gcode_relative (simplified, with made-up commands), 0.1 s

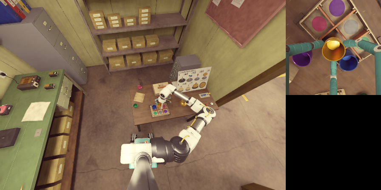R 465 -219 899, 0 0 -100, -49 87 0, 46, tips 0 -29 199, 26 15 199, -25 14 200. Base. Camera 47 -11 1940, 47 -1 -88, -3 -100 0

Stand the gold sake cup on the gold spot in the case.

G91 G1 X0.1 Y0.2 Z-7.6 A0.0 B0.0 C0.0 S31.1
